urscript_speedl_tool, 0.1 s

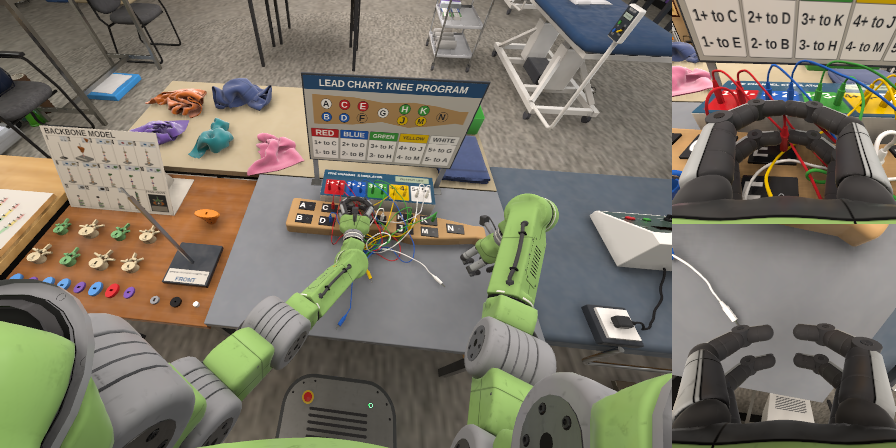R 408 701 341, 0 100 1, 98 0 21, 19, tips 19 -18 130, 18 17 131, -18 18 131, -18 -18 131. L 69 696 583, 12 12 99, 99 0 -12, 0, tips 18 6 131, 18 -4 131, -18 -9 128, -18 11 132. Base. Camera 1545, 0 82 57, 100 0 0

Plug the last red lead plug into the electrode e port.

speedl(in_tool([0.000, 0.000, 0.000, 0.00, 0.00, 0.00]), a=5) # right
rq_move(217) # right
set_thumb([0.000, 0.000, 0.000]) # right
set_index([0.000, 0.000, 0.000]) # right
set_middle([0.000, 0.000, 0.000]) # right
set_ring([0.000, 0.000, 0.000]) # right
speedl(in_tool([0.000, 0.000, 0.000, 0.00, 0.00, 0.00]), a=5) # left
rq_move(255) # left
set_thumb([0.000, 0.000, 0.000]) # left
set_index([0.000, 0.000, 0.000]) # left
set_middle([0.000, 0.000, 0.000]) # left
set_ring([0.000, 0.000, 0.000]) # left
set_base([0.000, 0.000, 0.00])
